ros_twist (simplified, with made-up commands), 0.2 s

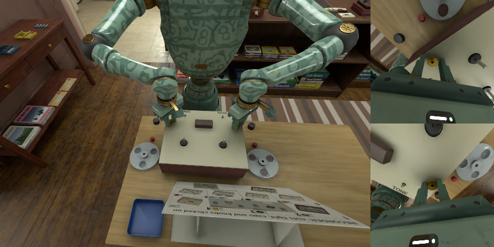R 458 -114 116, 0 0 -100, 76 -65 1, 24. L 456 158 116, 1 0 -100, 67 -74 1, 35. Base. Camera 876 -4 671, -59 -7 -80, -8 100 -3

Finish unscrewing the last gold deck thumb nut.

right_twist: {linear: {x: 0.002, y: 0.000, z: 0.000}, angular: {x: 0.02, y: 0.02, z: 2.08}}
right_gripper: {position: 0.018}
left_twist: {linear: {x: -0.003, y: 0.002, z: 0.002}, angular: {x: 0.01, y: 0.00, z: -1.84}}
left_gripper: {position: 0.040}
cmd_vel: {linear: {x: 0.000, y: 0.000}, angular: {z: 0.00}}
